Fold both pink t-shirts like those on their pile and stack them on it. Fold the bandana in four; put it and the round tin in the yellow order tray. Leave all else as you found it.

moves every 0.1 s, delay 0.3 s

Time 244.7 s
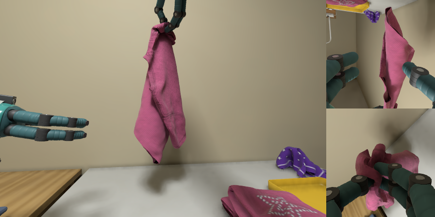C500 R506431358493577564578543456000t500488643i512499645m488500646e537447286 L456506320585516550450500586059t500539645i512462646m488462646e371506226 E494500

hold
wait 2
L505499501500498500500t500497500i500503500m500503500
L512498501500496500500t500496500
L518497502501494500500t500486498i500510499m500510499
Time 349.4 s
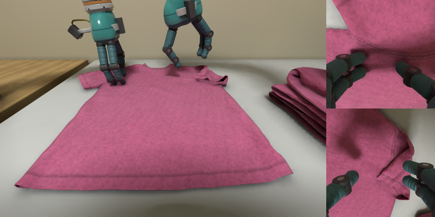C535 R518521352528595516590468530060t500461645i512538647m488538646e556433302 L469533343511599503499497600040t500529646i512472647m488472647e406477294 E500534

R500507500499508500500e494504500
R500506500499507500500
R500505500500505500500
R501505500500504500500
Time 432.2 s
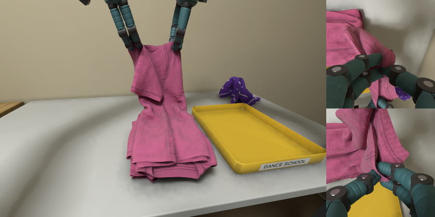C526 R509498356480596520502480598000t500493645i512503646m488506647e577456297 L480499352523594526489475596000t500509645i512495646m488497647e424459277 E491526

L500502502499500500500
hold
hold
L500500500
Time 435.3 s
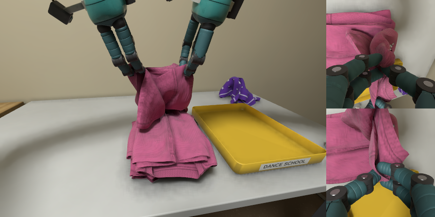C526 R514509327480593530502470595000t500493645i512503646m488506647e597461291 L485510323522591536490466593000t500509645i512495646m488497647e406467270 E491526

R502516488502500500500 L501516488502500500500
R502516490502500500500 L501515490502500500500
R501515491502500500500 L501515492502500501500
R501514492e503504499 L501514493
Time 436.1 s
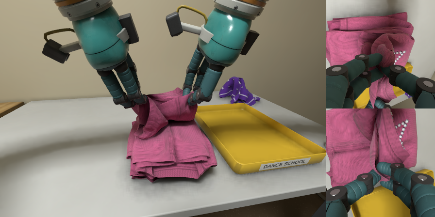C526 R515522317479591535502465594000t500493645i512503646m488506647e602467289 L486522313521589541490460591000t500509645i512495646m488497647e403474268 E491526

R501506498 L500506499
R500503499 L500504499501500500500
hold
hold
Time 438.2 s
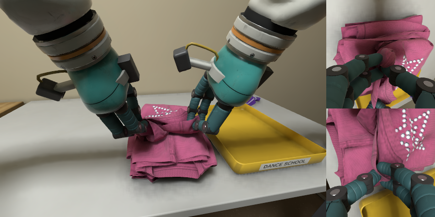C526 R517531310478589540503460591000t500493645i512503646m488506647e604473287 L487532305521587545491456589000t500509645i512495646m488497647e402481266 E491526

R501501496496500499500t500478501i500524501m500521500 L500500497496500500500t500520501i500478501m500478500
R501501496496500499500m500517500 L501500496496500499500t500517501m500480500
R500501495496500500500t500492500 L501501495496500499500t500508500m500490500
R500501494496500500500i500503500m500503500 L500501495496500499500
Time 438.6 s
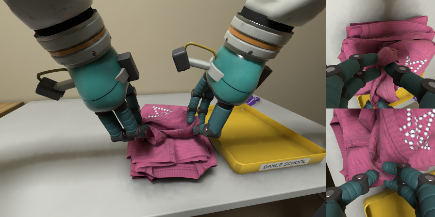C526 R517532309479591535502465594016t500483645i512515646m488516647e604473287 L487532304521589541491461591015t500518645i512484646m488486647e402480266 E491526

R501501494496500499500 L500500495496500499500
R500500494496500499500 L501500494496500499500
R500500493496500499500 L501500493496500500500
R501500493496500499500 L501501492496500500500
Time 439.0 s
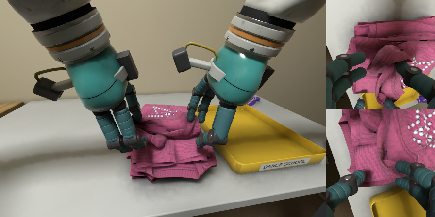C526 R517532306479593529502470595040t500471646i512528647m488528646e604473287 L487533302522591535490466594040t500529645i512472647m488473647e402480266 E491526

R501500492496500500500 L501500491496500499500
R501500491495500500500 L501500490496500499500
R501500490495500499500 L501500490496500500500
R501500490496500499500 L502500491496500500500
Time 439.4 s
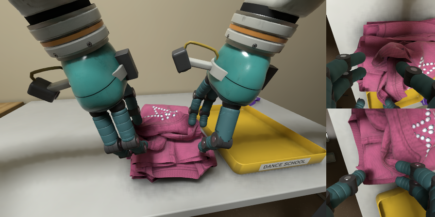C526 R518532303481595524502476597040t500471646i512528647m488528647e603472287 L488533299523593530490472595040t500529645i512472647m488473647e402480266 E491526

R501500490496500499500 L502500491496500499500
R501499491496500499500 L501500490496500499500
R501499490 L501500490
R502500490 L501500489
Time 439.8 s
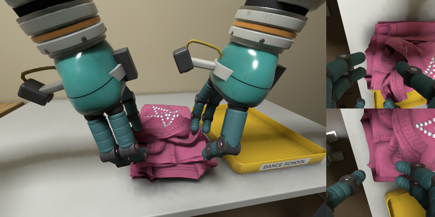C526 R518532299481597517502483598040t500471646i512528647m488528647e603472287 L488533294524594524490478597040t500529645i512472647m488473647e402480266 E491526

R502501491e503497499 L502500489
R502500491e502496499 L501500490
R502499492e502498499 L501500491
R502500493e502500500 L500500493
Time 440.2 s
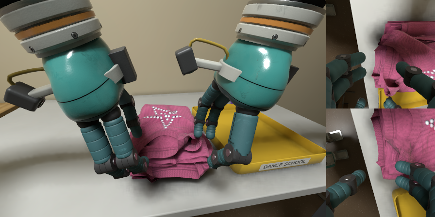C526 R519532295482597515501485599040t500471646i512528647m488528647e604472287 L489533290524595522489480597040t500529645i512472647m488473647e402481266 E491526

R501498494 L500498494
R501495495 L500494495
R502490496 L500490495e499490501
R503487497 L499487495
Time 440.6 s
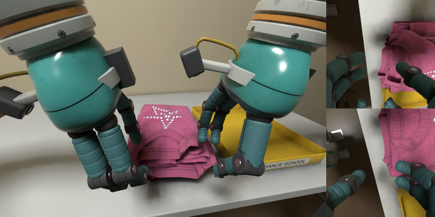C526 R520532291482597515501485599040t500471646i512528647m488528647e604471287 L489532286524595521489481598040t500529645i512472647m488473647e401481266 E491526

R503484497 L498485496
R503484498 L498485497
R501489499 L499489499
L500496500
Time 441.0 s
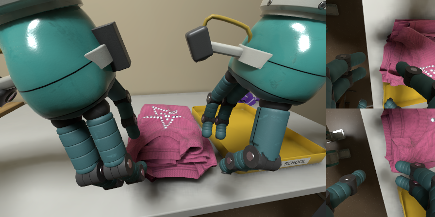C526 R521527290482597515502485599040t500471646i512528647m488528647e605469287 L489528284524595522489480597040t500529645i512472647m488473647e401478266 E491526

R500500500
hold
R500500501 L499500500
R499498504t500505499i500496499m500496499 L496497500
R498496507499500499500t500502500i500498500m500498500 L491493500499500502500
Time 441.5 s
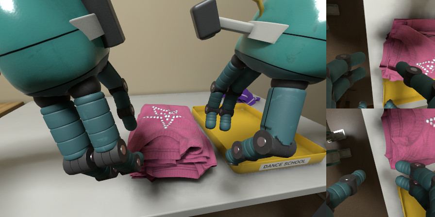C526 R521524289482597515501485599040t500471646i512528647m488528647e606466286 L488524284524595522489481598040t500530645i512472647m488473647e401475266 E491526

R496495512t500506499i500495499m500495499 L485488501499500504500
R495494516498500498500t500499500i500500501m500500501 L480486502499500505500
R492494519498499497500t500499500i500501500 L476485503499500505500
R490495522498499497500 L473484504499500506500
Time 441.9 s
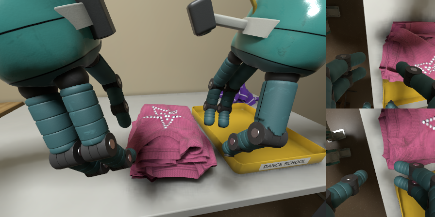C526 R520522291483598514501486599035t500473645i512526646m488526646e605465287 L486522283522595521490481598040t500529645i512472647m488473647e399474266 E491526

R488498524498500497500i500501500 L471485506499500507500
R486499526498500497500 L471488508499501507500
R483501527497500496500 L471490510499502506500
R479504528497499495500 L470490512499503506500
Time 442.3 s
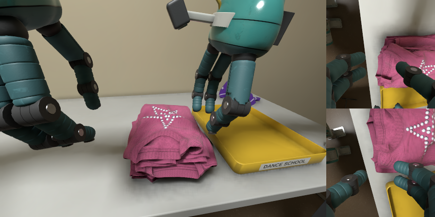C526 R517520300487599511500489599036t500473645i512526646m488526647e600464290 L475515285514597520491481598040t500530645i512472647m488473647e394467262 E491526

R476506528497499495500 L469491514499503506500
R476507528498499496500 L470493515499502507500
R479509526498499496500 L472495514499502507500
R483511522498500496500 L474497512500503506500
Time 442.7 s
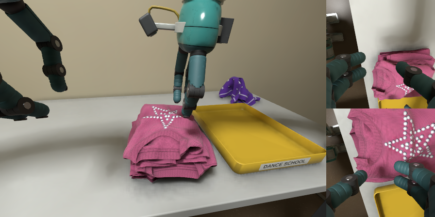C526 R509521312493600506499494600036t500473645i512526647m488526647e588465295 L462511289506598518497482598040t500530645i512472647m488473647e389462257 E491526

R488515517499500497500e478503503 L478499509
R493518513 L482500506
R496517509 L487500504
R498514505 L492500502
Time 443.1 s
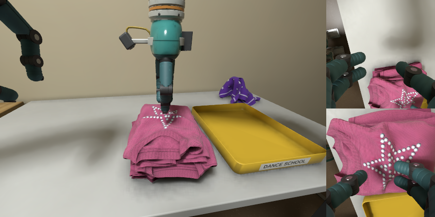C526 R500525322499600501498499600036t500473645i512526647m488526647e573467298 L449509295498599517502483599040t500530645i512472647m488473647e385459253 E491526

R500508502 L496500501
R500502501
R500500500
hold
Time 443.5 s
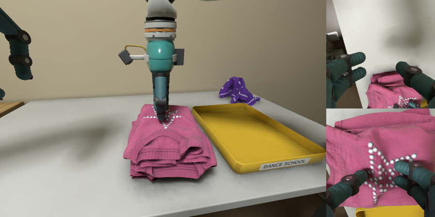C526 R499532326500600501498499600036t500473645i512526647m488526647e569470299 L444509297498598517502483599040t500530645i512472647m488473647e382459249 E491526

hold
R500501500
R500503500
R500504500
R500505500
R500506500
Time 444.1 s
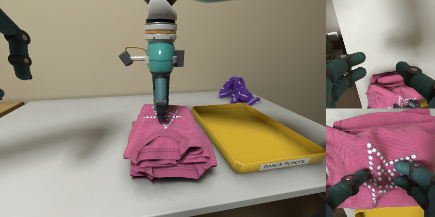C526 R499533326500600502498498600036t500473645i512526647m488526647e569471299 L444509297498598517502483598040t500530645i512472647m488473647e382459249 E491526

R500506500
R500505500
R500505500
R499506500
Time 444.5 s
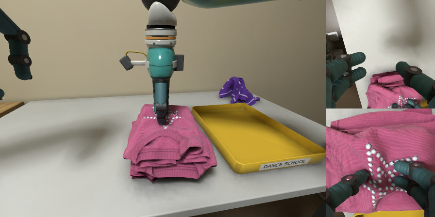C526 R499535326500600502498498600036t500473645i512526647m488526647e569472298 L444509297498598517502483598040t500530645i512472647m488473647e382459249 E491526

R499506500
R500506500
R500505500
R500505500
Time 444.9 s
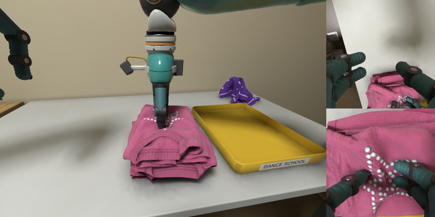C526 R499537326500600502498498600036t500473645i512526647m488526647e568473298 L444509297498598517502483598040t500530645i512472647m488473647e382459249 E491526

R500504500
R500503500
hold
Rt500500501
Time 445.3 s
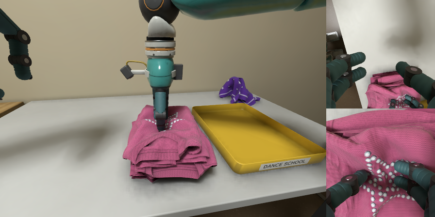C526 R499540326500600502498498600036t500473645i512526647m488526647e568474298 L444509297498598517502483598040t500530645i512472647m488473647e382459249 E491526

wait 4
R500500500500499500500t500493500i500506500m500506500
R500500500500498500500t500486500i500513500m500511500
R501500500500497500500t500485499i500515500
R501500501500497500500t500488498i500513499m500509499
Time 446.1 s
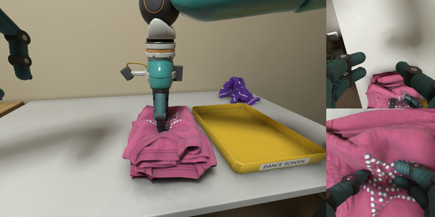C526 R499540326500600502498498600036t500473646i512526647m488526647e568475298 L444509297498598517502483598040t500530645i512472647m488473647e382459249 E491526

R500500501500497500500t500492499m500506499
R500500501500496500500m500502500
R500500501500496500500t500505500i500497500m500495499
R501500501500496500500t500517499i500488500m500487499
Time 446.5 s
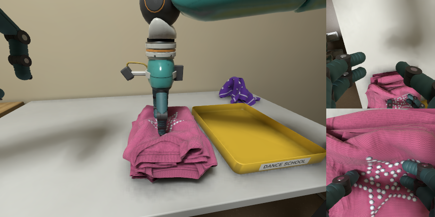C526 R499540326500600502494498600061t500459645i512538646m488536647e568475298 L444509297498598517502483598040t500530645i512472647m488473647e382459249 E491526

R501500500500497500500t500527495i500479497m500480496
R501500500500498500500t500527494i500479497m500480496
Rt500516496m500486497
Rt500504500i500493500m500493500
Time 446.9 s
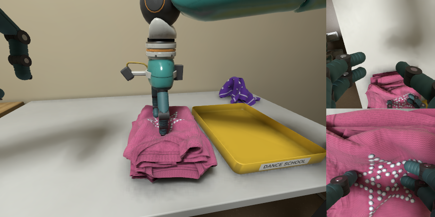C526 R499540326500600502488498599056t500462645i512537646m488533646e568475298 L444509297498598517502483598040t500530645i512472647m488473647e382459249 E491526

Rt500497503i500498501m500498502
Rt500496504i500500502m500500503
Rt500496503i500501502m500501502
Rt500497502
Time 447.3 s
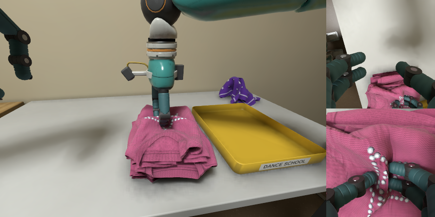C526 R499540326500600502486498599013t500486640i512518643m488515643e569475298 L444509297498598517502483598040t500530645i512472647m488473647e382459249 E491526

R499495500
R500489500m500501501
R500482500501500501500t500499501i500501501
R500478500502499501500t500499501
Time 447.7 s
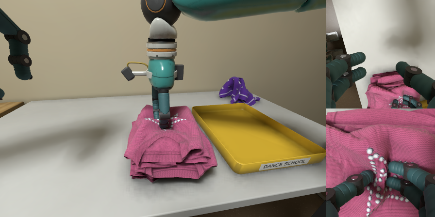C526 R499540326500600502486498599019t500481644i512518646m488515645e569475298 L444509297498598517502483598040t500530645i512472647m488473647e382459249 E491526

R500475500503499500500t500492501i500508501m500511501
R501477501503500500500t500484500i500516500m500519500
R501486500t500483500i500517500m500519500e503489500
R501495500
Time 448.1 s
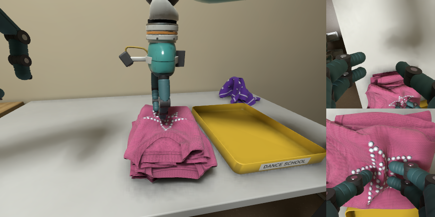C526 R499531326499600504485496599021t500480645i512519647m488516646e570471298 L444509297498598517502483598040t500530645i512472647m488473647e382459249 E491526

Rt500495500
R500500500i500502500
R503497501501501500500
R508493502501502500500
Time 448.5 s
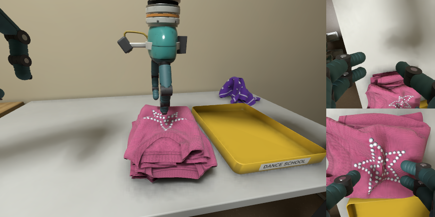C526 R500526326499600506486494599056t500463645i512536647m488535647e571467298 L444509297498598517502483598040t500530645i512472647m488473647e382459249 E491526

R514488503502503501500
R519484505503504501500
R523481506503505501500
R523480506503505501500
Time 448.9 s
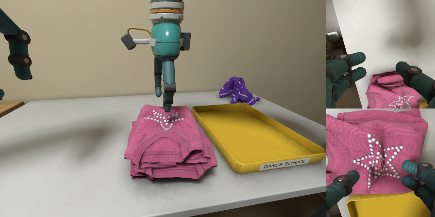C526 R502524327499600507488493599058t500462645i512537647m488537647e572466298 L444509297498598517502483598040t500530645i512472647m488473647e382459249 E491526

R523480506504505501500
R522481505503505501500
R520483505503505501500
R516487504502504500500
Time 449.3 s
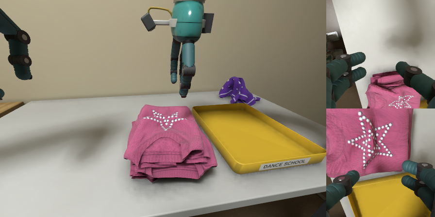C526 R511516329497599513495487599058t500462645i512537647m488537647e582462296 L444509297498598517502483598040t500530645i512472647m488473647e382459249 E491526

R510492502501502500500
hold
R500500500
hold
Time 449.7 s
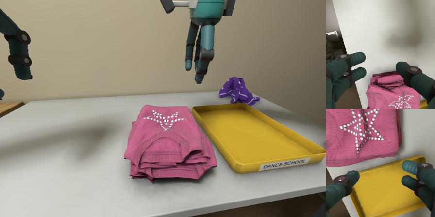C526 R519509331497599517502483599058t500462645i512537647m488537647e589458294 L444509297498598517502483598040t500530645i512472647m488473647e382459249 E491526

hold
E489496
E464486
E431473
E402462
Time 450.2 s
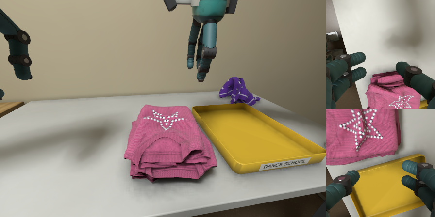C526 R520509331497599517502483599058t500462645i512537647m488537647e590458294 L444509296498598517502483598040t500530645i512472647m488473647e382459249 E491526

E388457
E394459
E419469
hold
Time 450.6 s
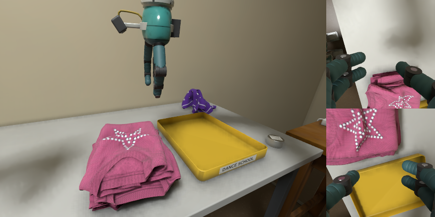C520 R488511332492599515472483595058t500462645i512537647m488537647e567461316 L427512276493598516473483595040t500530645i512472647m488473647e381462212 E474519

hold
hold
hold
hold
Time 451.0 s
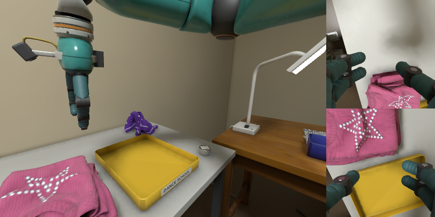C512 R455514322488599512443483581058t500462645i512537647m488537647e534463333 L415514249488598513443483581040t500530645i512472647m488473647e392465174 E455512

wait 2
E504503
E521516
E540530
E548536
E536527
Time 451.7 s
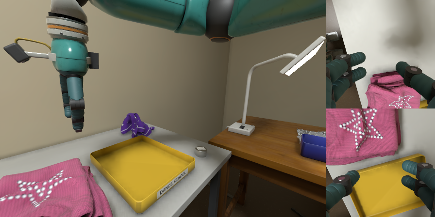C512 R454514321488599512442483580058t500462645i512537647m488537647e533463333 L414515248488598513442483580040t500530645i512472647m488473647e393465173 E454512

hold
hold
hold
hold
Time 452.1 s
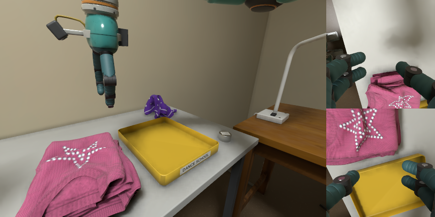C519 R470511328490599514456483588058t500462645i512537647m488537647e550461327 L419512262490598514456483588040t500530645i512472647m488473647e385462192 E464519

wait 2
B501500500
B508496500
B521490500
B534483501
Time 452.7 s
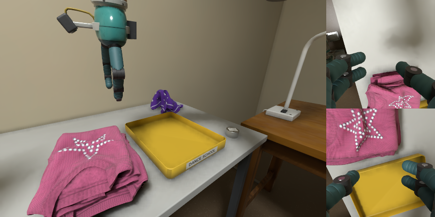C521 R473511329490599514459483589058t500462645i512537647m488537647e553460325 L420511265491598515459483589040t500530645i512472647m488473647e385462195 E466520

B544478501
B549476501
B549476501
B542480501
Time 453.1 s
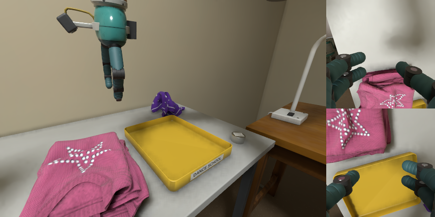C520 R473511329490598514459483589058t500462645i512537647m488537647e553460323 L420511265491598515459482589040t500530645i512472647m488473647e385462193 E466520

B529486501
B515493501
hold
hold
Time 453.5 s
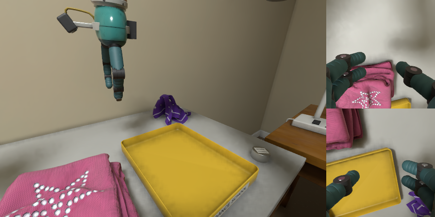C521 R473511329490599514459484590058t500462645i512537647m488537647e553460323 L420511265491599514459483590040t500530645i512472647m488473647e385461192 E466520

hold
hold
hold
hold
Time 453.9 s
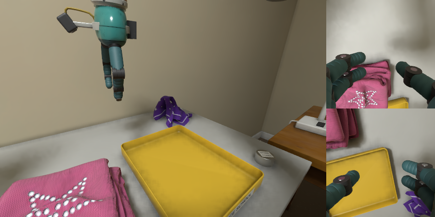C520 R473511329490598514459483589058t500462645i512537647m488537647e553460326 L420511265491598515459483589040t500530645i512472647m488473647e385462195 E466520

hold
hold
hold
R501500501t500501500i500499500m500499500
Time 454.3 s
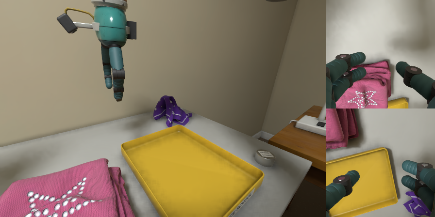C521 R473511329490599514459483589058t500462645i512537647m488537647e553460325 L420511265491598515459483589040t500530645i512472647m488473647e385462195 E466520

R504501506t500505500i500495500m500495500
R508502513
R513504521499501500500t500505500i500495500m500495500
R517505528499502500500t500507499i500494499m500495499
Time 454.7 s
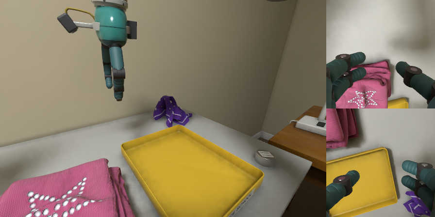C521 R473511329490599514459483589057t500463645i512536647m488536647e553460325 L420511265491598515459483589040t500530645i512472647m488473647e385462195 E466520

R521506533499502499500t500502500i500498500m500498500
R523506536499502499500t500508499i500494499m500494499
R523506537499502500500t500498500i500501500m500501500
R523507537499502500500
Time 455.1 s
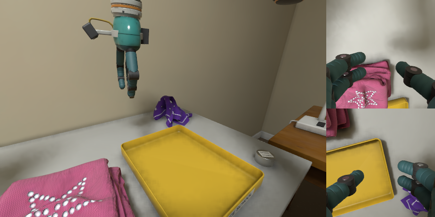C521 R479513339491599513460484590044t500470645i512530646m488530646e558461326 L420511265491598515459483589040t500530645i512472647m488473647e385462195 E466520

R523506537499502499500t500496501
R523506536499502499500m500501501e507500499
R523506537499502500500e505500500
R523506536499502500500e502502500
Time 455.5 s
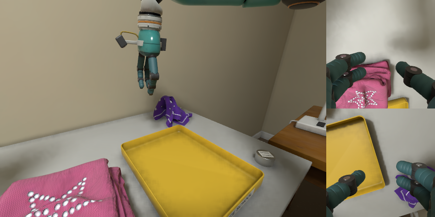C521 R490516355492599511463487592043t500469645i512530646m488530646e565463326 L420511265491598515459483589040t500530645i512472647m488473647e385462195 E466520

R522507534499502499500
R518504530
R514505523500501499500
R510503516
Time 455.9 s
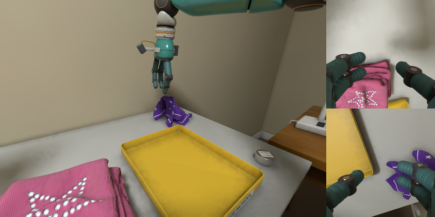C521 R500519371493599509465489593045t500468646i512530646m488531647e566464326 L420511265491598515459483589040t500530645i512472647m488473647e385462195 E466520

R505501509
hold
R500500500
hold
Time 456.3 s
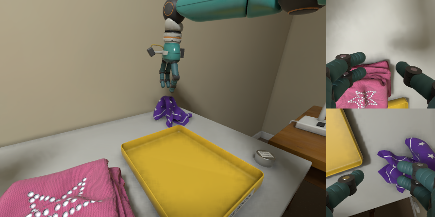C521 R506520380494599508466490594045t500468646i512530646m488530647e565465326 L420511265491598515459483589040t500530645i512472647m488473647e385462195 E466520

hold
R502501500500499500500t500503499i500499500m500498499
R503502500500497500500t500511497i500493499m500491498
R504503500500495500500t500503499i500498500m500497499
R505503500500494500500t500511497i500491498m500491498
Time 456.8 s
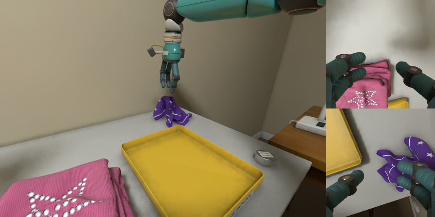C521 R506520381494599509466490594045t500469646i512530646m488530647e564465326 L420511265491598515459483589040t500530645i512472647m488473647e385462195 E466520

R506503500500493500500t500497502i500500501m500502501
R506504501500492500500i500501501
R508505501500491499500t500494502
R508506501500490499500
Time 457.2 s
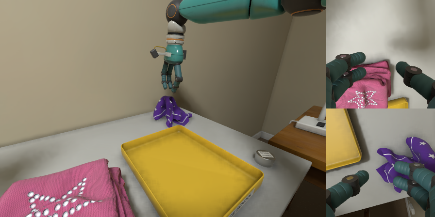C521 R508521381494599508459490591029t500477643i512524645m488523645e566466326 L420511265491598515459483589040t500530645i512472647m488473647e385462195 E466520

R508506501500489500500
R509507501500488500500
R510508501500487499500
R510508501500486499500
